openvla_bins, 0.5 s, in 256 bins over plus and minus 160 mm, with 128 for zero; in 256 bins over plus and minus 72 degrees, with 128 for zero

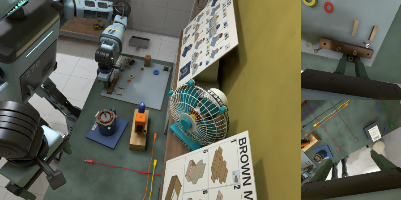R -238 169 495, -9 59 80, -45 69 -56, 110. L -240 -87 1175, -9 58 81, -21 78 -59, 24. Base. Camera 943, 9 -59 -81

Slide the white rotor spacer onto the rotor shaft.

128 128 128 128 128 128 255 129 123 117 128 128 128 25 128 128 128
